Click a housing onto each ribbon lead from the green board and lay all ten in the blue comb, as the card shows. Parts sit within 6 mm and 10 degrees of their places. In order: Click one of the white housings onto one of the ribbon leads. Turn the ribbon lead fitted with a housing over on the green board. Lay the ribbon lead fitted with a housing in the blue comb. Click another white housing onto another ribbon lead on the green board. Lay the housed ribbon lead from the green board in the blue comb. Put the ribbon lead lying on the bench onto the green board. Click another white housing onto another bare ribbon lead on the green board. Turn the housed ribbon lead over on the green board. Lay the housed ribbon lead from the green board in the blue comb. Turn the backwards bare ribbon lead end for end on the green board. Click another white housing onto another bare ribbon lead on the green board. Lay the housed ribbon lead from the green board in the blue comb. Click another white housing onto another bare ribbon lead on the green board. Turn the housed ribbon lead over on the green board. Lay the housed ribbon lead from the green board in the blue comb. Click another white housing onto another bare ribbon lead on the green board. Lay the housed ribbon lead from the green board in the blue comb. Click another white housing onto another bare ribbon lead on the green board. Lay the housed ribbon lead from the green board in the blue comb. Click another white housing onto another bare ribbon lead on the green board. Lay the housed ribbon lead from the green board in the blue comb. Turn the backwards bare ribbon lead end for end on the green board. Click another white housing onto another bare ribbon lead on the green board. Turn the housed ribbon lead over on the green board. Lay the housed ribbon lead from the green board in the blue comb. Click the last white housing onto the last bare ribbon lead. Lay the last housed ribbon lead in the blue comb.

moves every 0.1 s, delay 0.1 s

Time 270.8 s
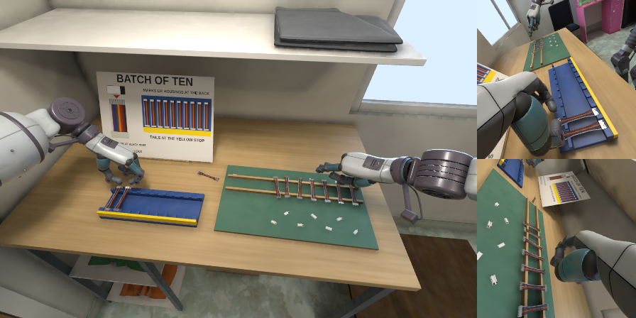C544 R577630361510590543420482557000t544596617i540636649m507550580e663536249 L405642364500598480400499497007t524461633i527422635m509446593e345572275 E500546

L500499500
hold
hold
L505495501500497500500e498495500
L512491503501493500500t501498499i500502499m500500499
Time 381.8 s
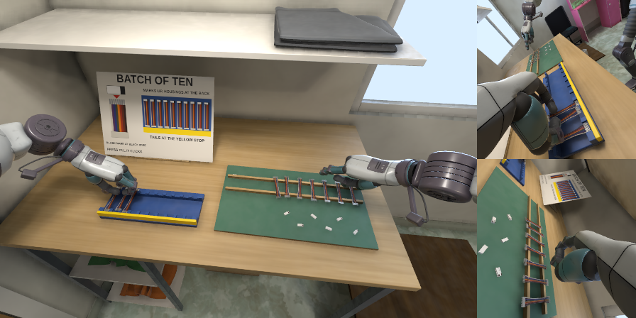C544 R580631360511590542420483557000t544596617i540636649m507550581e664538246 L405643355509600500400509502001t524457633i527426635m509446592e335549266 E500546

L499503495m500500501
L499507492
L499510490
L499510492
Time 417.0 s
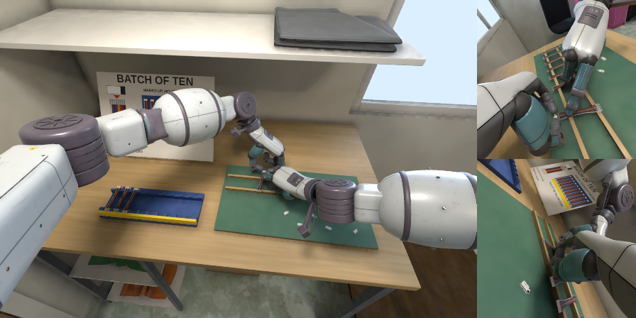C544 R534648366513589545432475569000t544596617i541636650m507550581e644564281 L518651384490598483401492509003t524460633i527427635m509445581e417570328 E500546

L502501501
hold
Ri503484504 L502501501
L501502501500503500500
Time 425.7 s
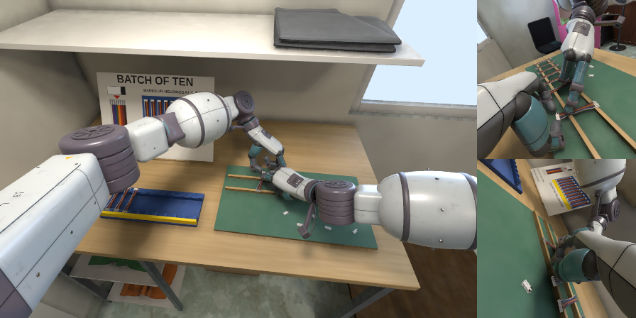C544 R534649366512588545432474569000t544596617i539637649m507550581e645564282 L519652383497595470404505527010t524463633i526421635m508446592e430576328 E500546

Ri505481505
hold
hold
Ri505480505 L500502502499500500500t500498500i500501500
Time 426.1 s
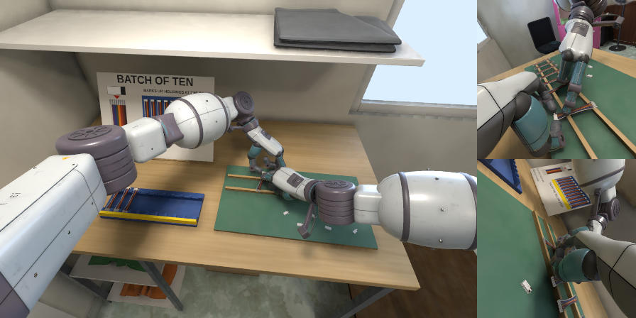C544 R534649366512588545432474569000t544596617i540637649m507550581e644564281 L519652382496595469404505527010t524463633i526421635m508446592e429576328 E500546

Lt500494500i500505500
L501503503
Lt500501500i500505500
Li500505500
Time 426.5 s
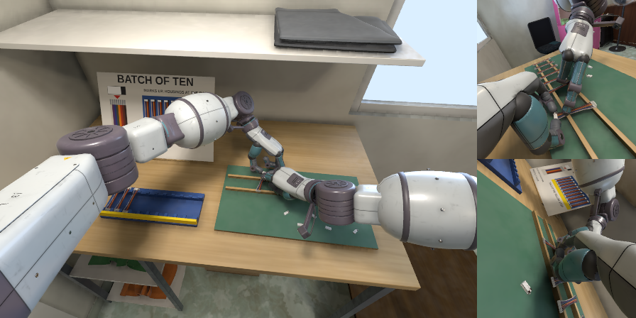C544 R534649366512588545432474569000t544596617i540636649m507550581e644564281 L519653383496595469404505527005t524460634i527425635m508446592e430576328 E500546

Ri505480506 Lt500499498i500501499
Lt501495498i501502498m500500497
Lt501493497i501503497m500501496
hold
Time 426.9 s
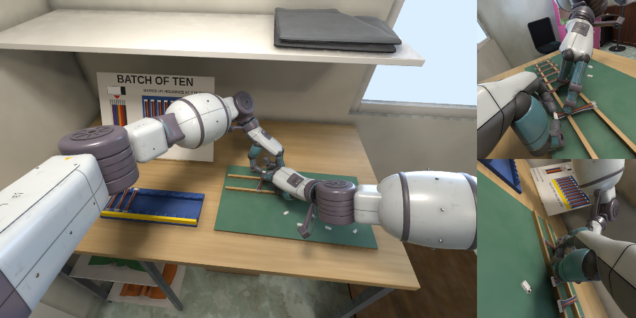C544 R534649366512588545432474569000t544596617i540637650m507550581e644564282 L519653383496595469404505527004t524461633i527427635m508446590e430576328 E500546

L501502503t501494498i501504499m500500496
Lm500500496
Li500504499m500500496
Ri504479505 Lm500500496
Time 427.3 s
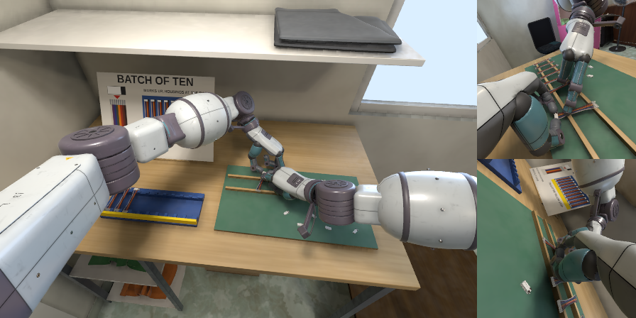C544 R534649366512588545432474569000t544596617i540637650m507550581e644564282 L519653383496595469404505527003t524460633i527427635m508446585e430576328 E500546

Lm500500496
Lt500496499i500503499m500500498
Lt500499500i500501500m500500501
Lt500501500i500499500m500500503
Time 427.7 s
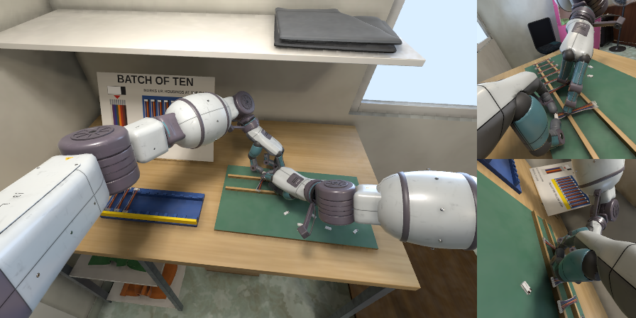C544 R534649366512588545432474569000t544596617i540636649m507550581e644564282 L519653383496595469404505527003t524460633i527427635m508446582e430576328 E500546

hold
Lt500501499
Li500499500
Lt500503500i500497500
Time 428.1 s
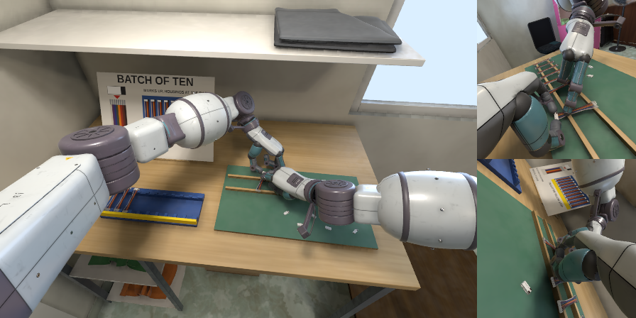C544 R534649366512588545432474569000t544596617i540636649m507550581e644564282 L519653383496595469404505527006t524462633i527426635m508446585e430576328 E500546

Li500496500
hold
Ri504479506 Lt500499500m500500504
R502517500 Li499499500m500500506
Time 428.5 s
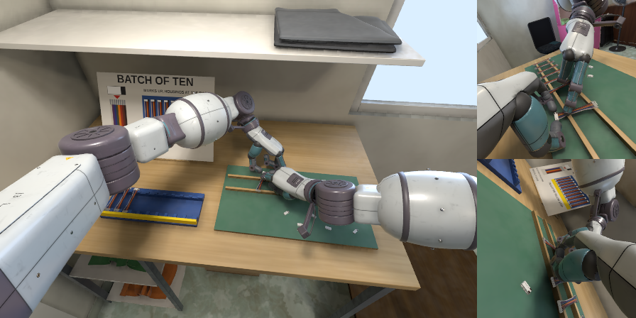C544 R534649366512588545432474569000t544596617i540636649m507550581e644564282 L519653383496595469404505527010t524464633i527422635m508447586e430576328 E500546

R501515501 Lm500499506
R499512503 Lm500499504
R498508505i504479505 L500500501
R497504507 L499499501
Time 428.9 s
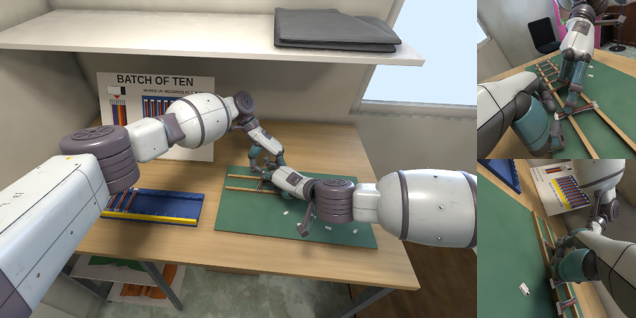C544 R533648366513589544432475569000t544596617i541632651m507550581e643564283 L519652383496595469404505527009t524463633i526421635m508446592e430576328 E500546

R495500508 L499500501m500500501
R494496508i502486503
R496491505i501489502
R500486502
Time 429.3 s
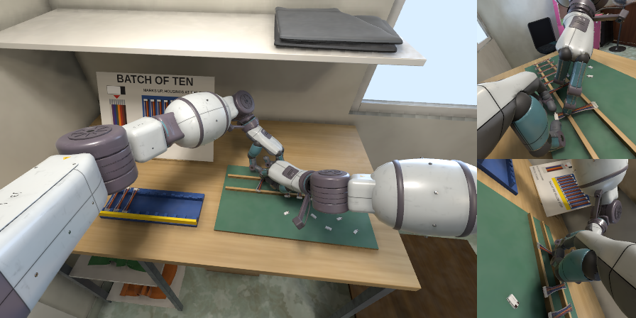C544 R531644368516590542432479570000t544596617i544618654m507550581e641561286 L519652382496595469404505527009t524463633i526421635m508446593e429576327 E500546

R505484500i500498500
R512485499499499499500i497515497e508484494
R526487496499497499500i496519496e517480482
R536487495499496500500e523478472
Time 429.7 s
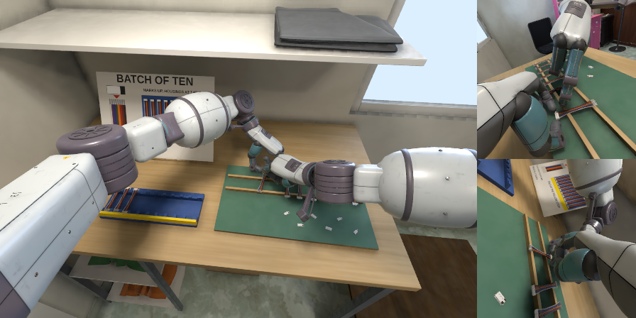C544 R537638368517590541430482569000t544596617i541628652m507550581e645555283 L519652382496595469404505527009t524463633i526421635m508446593e429576327 E500546

R527492496i499508497e517486478
R511498498
Ri500502499
hold
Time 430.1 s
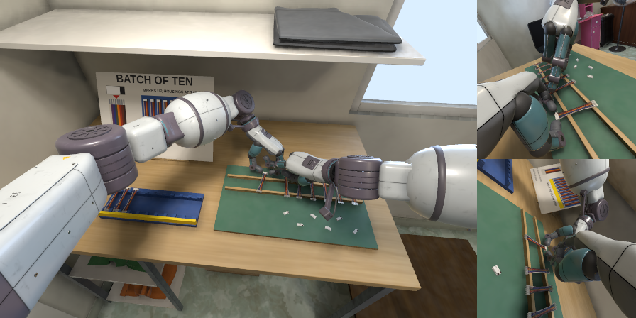C544 R543635367516590541428482567000t544596617i540636649m507550581e649551277 L519652382496595469404505527009t524463633i526421635m508446593e429576327 E500546

R500501500
hold
L501500498
R501501500 L501500497
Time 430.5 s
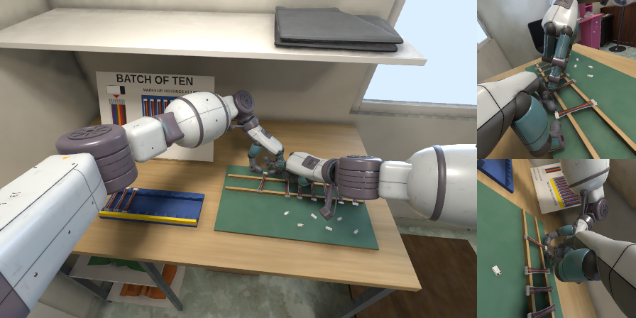C544 R543635366516590541428482567000t544596617i540636649m507550581e650551277 L519652382496595469404505527009t524463633i526421635m508446593e429576327 E500546

R501501500 L500500498
hold
hold
hold
R520497497500498499500 L501500499t500498500i500502500
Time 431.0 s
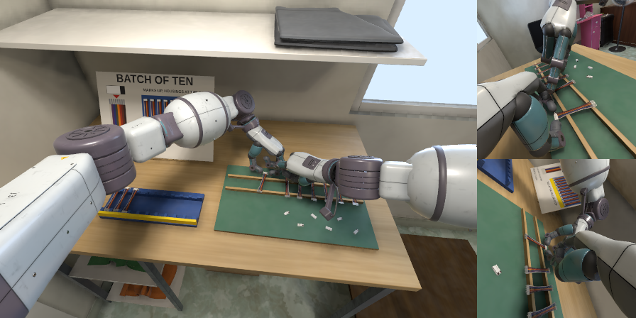C544 R544636366516590541428482567000t544596617i540636649m507550581e650551277 L519652382496595469404505527009t524463633i526421635m508446593e428576327 E500546

R541494494500496499500 L502500499499499500500t500495500i500504500
R554492493500496500500 Li500504500
R554492492500496501500e522481455 L502500499500499500500i500505500
R553494493499496501500 Lt500497500i500505500
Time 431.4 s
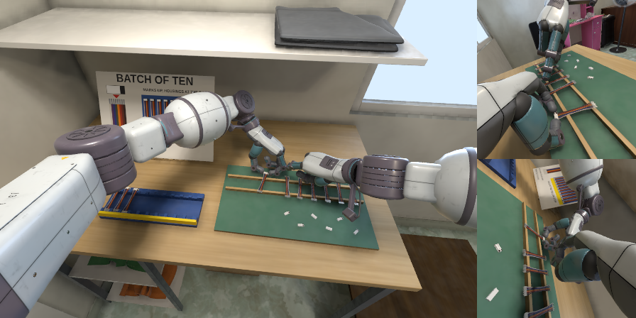C544 R559633364515590542425483564000t544596617i540636649m507550581e659545261 L519651381497595468404505526003t524459633i527425635m509446593e428576327 E500546

R551495494499496500500 Li500505500
R550498493499496500500 Lt500501499i500501499
R547497494500496500500 Lt501498498i501502498m500500497
R536498496500497500500 Lt501496497i501504497m500501496
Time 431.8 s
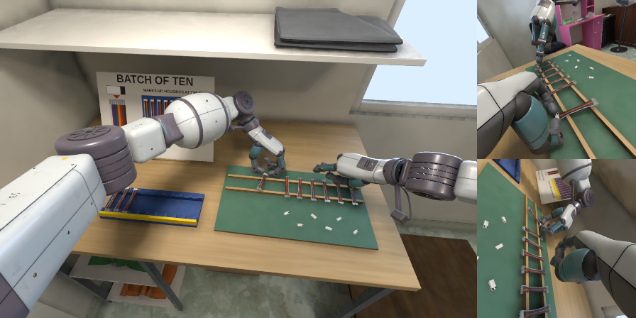C544 R580632361512590542421483559000t544596617i540636649m507550581e665539244 L519652381497595468403505525002t524459633i527427635m509446593e428576327 E500546

R524499498500498500500
R511500499 Lt501495498m500500496
R503500500 Lm500500496
Lm500500496
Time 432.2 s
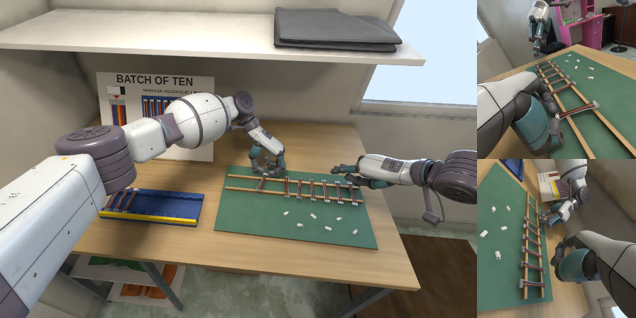C544 R589631360510590543420482557000t544596617i540636649m507550581e665538240 L519652381497595468403505525002t524459633i527427635m509446587e428576327 E500546

Lm500500496
hold
Lm500500496
hold
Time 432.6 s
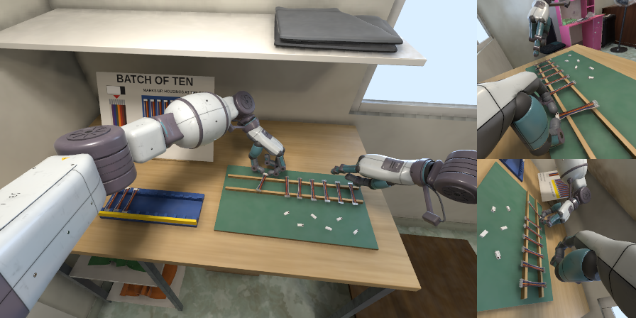C544 R589631360511590543420482557000t544596617i540636649m507550581e665538240 L519652381497595468403505525002t524459633i527427635m509446583e428576327 E500546

R499500500 Lm500499497
hold
hold
Lm500499499
